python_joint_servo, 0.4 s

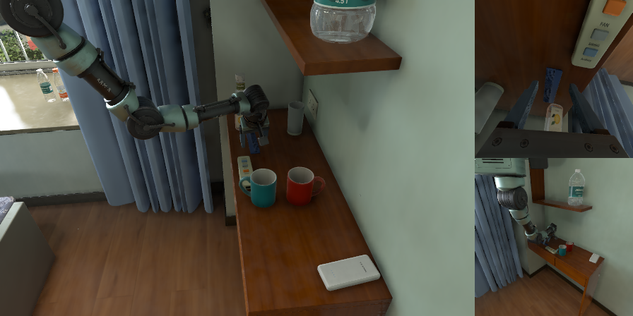R joints -66 21 2 69 25 -80 -77, 177 478 38, -30 35 -89, -67 -74 -7, 59. Torso joints 607. Camera 732 -261 682, -51 60 -61, 78 63 -3
arm.servo_j([-1.145, 0.370, 0.034, 1.207, 0.428, -1.395, -1.351])
arm.gripper.move(0.059)
torso.move(0.607)

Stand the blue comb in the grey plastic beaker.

arm.servo_j([-1.139, 0.409, 0.052, 1.104, 0.458, -1.371, -1.324])
